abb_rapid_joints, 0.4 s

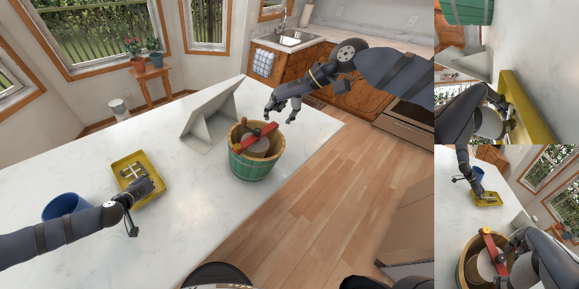R joints 105 57 -98 95 121 -64 -39, 537 -217 331, 0 0 -100, 31 95 0, 33, tips 15 13 124, 15 80 125, 6 44 74, -10 40 66, -21 39 59. L joints 23 67 -70 115 -20 -39 32, 471 304 24, 57 43 -70, -61 79 0, 4, tips 17 -34 125, 24 -53 126, 6 -54 124, -10 -43 56, -22 -42 51. Torso joints 875. Base. Head -2 48. Camera 129 -3 665, 67 -2 -74, -4 -100 0
T_ROB_R: MoveAbsJ [105.0,57.2,-98.3,94.6,120.7,-63.7,-39.2], vmax, fine, tool0;
T_ROB_R: g_MoveTo 33.2;
T_ROB_R: Set_thumb [15.1,13.5,124.4];
T_ROB_R: Set_index [14.9,79.8,125.3];
T_ROB_R: Set_middle [6.4,43.7,73.8];
T_ROB_R: Set_ring [-9.7,39.9,66.1];
T_ROB_R: Set_little [-21.4,38.9,59.5];
T_ROB_L: MoveAbsJ [22.9,66.7,-69.6,115.0,-20.1,-39.0,31.5], vmax, fine, tool0;
T_ROB_L: g_MoveTo 3.9;
T_ROB_L: Set_thumb [16.5,-34.3,124.6];
T_ROB_L: Set_index [24.4,-52.7,125.9];
T_ROB_L: Set_middle [6.1,-53.6,124.2];
T_ROB_L: Set_ring [-10.3,-42.9,56.0];
T_ROB_L: Set_little [-22.1,-42.0,50.5];
Set_torso [874.8];
Set_base [0.0,0.0,0.0];
Set_head [-2.1,48.0];

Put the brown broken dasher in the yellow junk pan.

T_ROB_R: Set_thumb [15.2,13.6,124.4];
T_ROB_R: Set_index [14.9,80.0,125.3];
T_ROB_R: Set_middle [6.4,43.7,73.9];
T_ROB_R: Set_ring [-9.7,40.4,65.5];
T_ROB_R: Set_little [-21.2,38.9,59.5];
T_ROB_L: MoveAbsJ [23.7,67.7,-69.6,116.5,-18.2,-39.4,30.5], vmax, fine, tool0;
T_ROB_L: g_MoveTo 8.8;
T_ROB_L: Set_thumb [16.4,-31.1,125.0];
T_ROB_L: Set_index [24.4,-56.0,126.0];
T_ROB_L: Set_middle [6.6,-56.6,124.1];
T_ROB_L: Set_ring [-10.7,-42.4,55.8];
T_ROB_L: Set_little [-21.7,-42.1,50.4];
